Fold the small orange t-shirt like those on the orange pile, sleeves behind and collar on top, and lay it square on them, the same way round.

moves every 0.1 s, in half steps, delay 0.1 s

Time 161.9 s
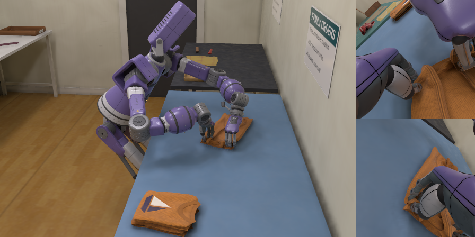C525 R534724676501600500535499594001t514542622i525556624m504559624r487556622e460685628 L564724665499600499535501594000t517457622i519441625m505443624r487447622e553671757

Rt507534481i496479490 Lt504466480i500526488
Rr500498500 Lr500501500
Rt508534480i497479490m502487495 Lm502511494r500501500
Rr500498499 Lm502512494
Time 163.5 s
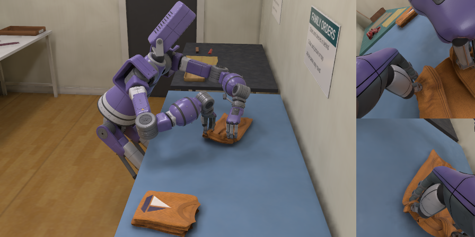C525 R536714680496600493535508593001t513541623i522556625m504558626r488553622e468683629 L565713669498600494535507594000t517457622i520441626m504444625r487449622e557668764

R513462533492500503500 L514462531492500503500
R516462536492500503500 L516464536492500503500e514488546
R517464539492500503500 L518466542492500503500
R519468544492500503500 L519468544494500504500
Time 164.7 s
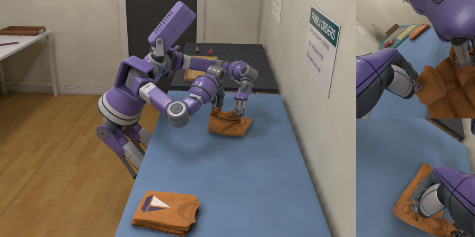C525 R547697705490597477534525591001t513541623i521556625m504558625r487552622e501676644 L576697695492597478534523591000t517457622i519441626m504444625r487449622e561667792

R514498531496500500500 L512498530
R511500525 L512500526497500501500
R507500519497500501500 L509500519
R505500513 L506500511499500502500
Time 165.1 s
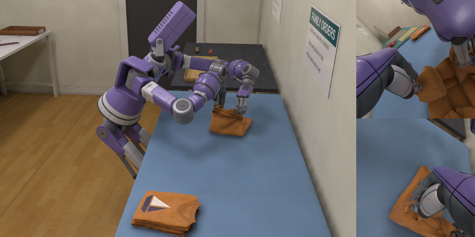C525 R550696711490596474534528590001t513541623i521555625m504557625r487552622e507674649 L579696701491597475534526590000t517457622i519440626m504444625r487449622e561668797

R503500508 L503500508
Rt508538478
hold
hold
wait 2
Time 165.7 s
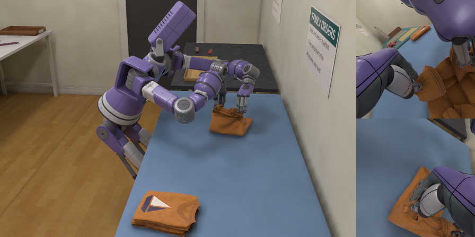C525 R550696713490596474534528590001t513541623i521556625m504558625r487552622e509674651 L580696703490596475534527590000t517457622i519440626m504444625r487449622e561668799

L500500500498500499500
hold
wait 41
R503500504497500501500 L502500501
R506502507 L505502504499500502500
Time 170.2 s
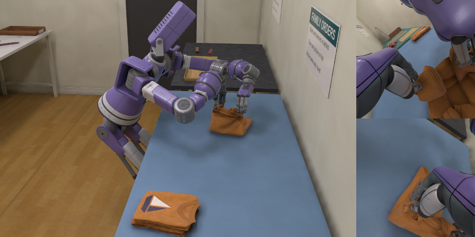C525 R550696713490596474534528590001t513541623i521556625m504558626r487552622e509674651 L580696703491596474534527590000t517457622i519440626m504444625r487449622e560669799

R508504512497500501500 L506504511497500501500
R510506516495500502500 L508508515495500502500
R512508521492500503500 L511508518493500501500
R513512524492500503500 L513512524492500503500
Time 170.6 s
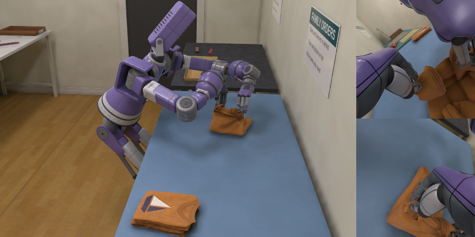C525 R552697716488595470533532589001t513541623i521556625m504558625r487552622e511673654 L581697705489595472533530589000t517457622i519440626m504444625r487449622e560670800

R514514526492500503500 L514514526492500503500
R515516529490500502500 L514516526492500503500
R517518530490498502500e524488533 L514520526492500503500
R517520530489498504500e523478531 L516522527492500503500
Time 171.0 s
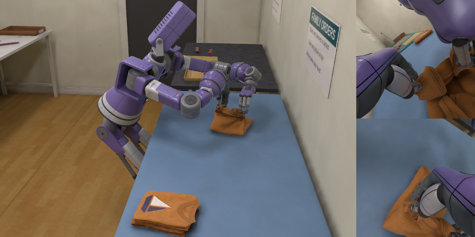C525 R555699721486593465533537587001t513541623i521556625m504558625r487552622e516672660 L584699710488594467533535588000t517457622i519440626m504444625r487449622e559673804

R515522529489500504500e520474527 L513524524492500503500
R513526528490500502500e519484531 L513526524492500503500
R512528526490500502500 L511526523494500504500
R511526523492500503500 L510528520495500502500
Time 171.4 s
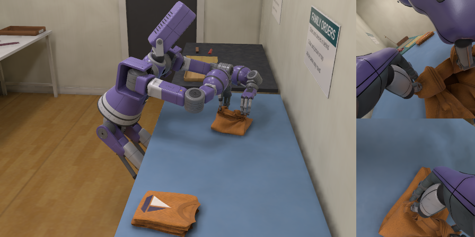C525 R558705727484589457531546584000t513541623i521556625m504557625r487552622e520668667 L587705716486591461532542585000t517456622i519440626m504444625r487449622e557678808

R510526520492500503500 L509528518495500502500
R508526517492500503500 L508526517495500502500
R507524514493500501500 L507522514495500502500e496508505
R505520513495500502500 L504518511e497504505
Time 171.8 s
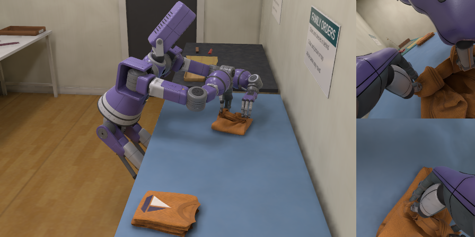C525 R560710731482586452530551581000t513541623i521555625m504557625r487552622e523669674 L589711719484589457531545583000t517456622i519440626m504444625r487449622e555681809

R502516510 L504514506497500501500
R502510505 L503510504
L502504501
R500500500498500499500
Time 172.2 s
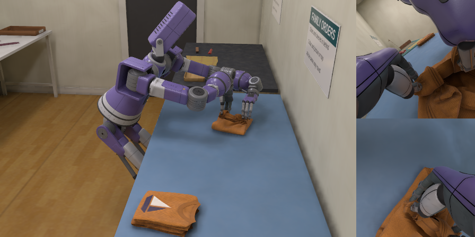C525 R561713733481585451529553580000t513541623i521555625m504557625r487552622e524670677 L590713721483588456531547582000t517456622i519440626m504444625r487449622e554682809

R500500500
hold
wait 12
R501500503 L502502505
R504502506499500502500 L503502508497500501500
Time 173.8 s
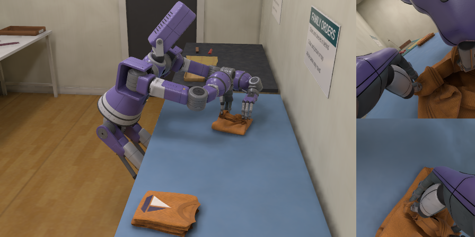C525 R561713733482585450530553579000t513541623i521555625m504557625r487552622e524670677 L590713720484588456531547583000t517456622i519440626m504444625r487449622e554683809

R506502511496500503500 L508502512
R506502511 L508502515496500503500
R505502509497502501500 L508502512
R504502506 L505502509497500501500
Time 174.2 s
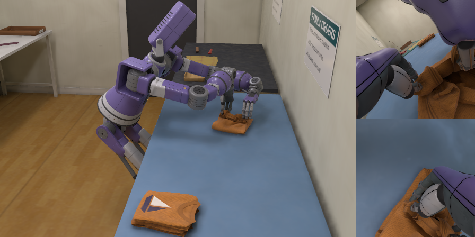C525 R562713735480584449529555578000t513541623i521555625m504557625r487552622e525670680 L591714723483587454531549582000t517456622i519440626m504444625r487449622e554683810

R503502504498500499500 L504500506
L501500503
L500500500
hold
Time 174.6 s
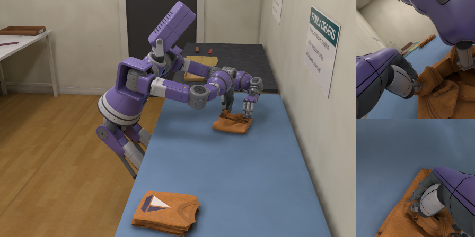C525 R562714735480583448529556578000t513541623i521555625m504557625r487552622e525669681 L592714724482587453530550581000t517456622i519440626m504444625r487449622e554683810

hold
Rt508537478 Lt503466480i500527488
R499498502499500502500t506529485i499483492m500489495r500501500 Lt502475487i500522491m501509496r500498500
Rt504508496i500496497m500498498r500507500 Lt499495498i501509497m500501499r500492500
Rt502493501i499505500m500503500r500508499 Lt498509501i502499499m500495500
Rt502491502i498506501m500504500r500508499 Lt498512502i504498500m500495500r500491500
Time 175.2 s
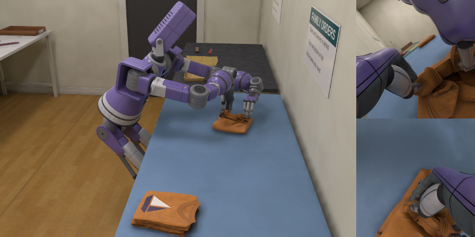C525 R562714736480583448529556578001t513541623i522556625m504558625r487554622e525669682 L592714724482587453531550581000t517457623i517441626m504444625r487447622e554683810

Rt502491502m500503500 Lt497511502i502497500m500495500r500495500
Ri500502500 Lt499506501i501498500m500498500
Rt500498500m500501500r500502500 Li500498500m500498500r500497500
Rt499498500i500503500m500503500r500503500 Lt500502500i499497500m500498500r500497500
hold
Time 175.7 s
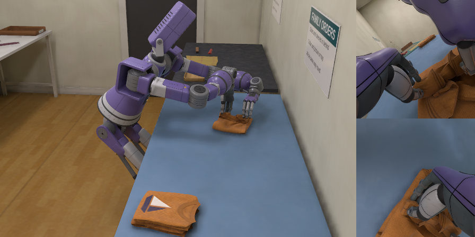C525 R562714736480583448529556578016t516531625i521562625m504562625r487562621e525669682 L592714724482587453530550581017t515469625i521438625m504438625r487438622e554683810

Ri500502500 Lt500501500
Rr500501500 Li500499500m500499500r500499500
R500496500501500498500 L502496501
R500492500504500497500t500498500i500501500m500501500r500502500 L501492503503500499500t500501500i500499500m500499500r500499500
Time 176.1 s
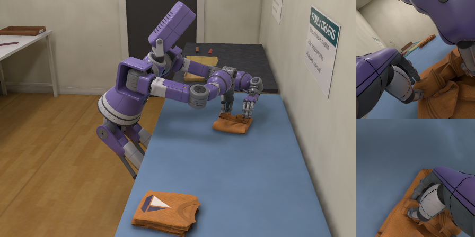C525 R562714736480583448529556578020t515530625i521564625m504565625r487565621e525669682 L592714724482587453530550581020t515471625i521435625m504436625r487435622e554683810

R501484503508500497500 L501484503505500498500m500499500r500499500
R501476503510500498500i500502500m500502500 L502478505506500496500t500502500i500498500m500498500r500498500
R501468503512500497500t500498500r500501500 L504472506509500495500t500502500
R500466500514500493500i500502500r500502500 L502468505511500496500t500503500i500498500m500498500r500498500
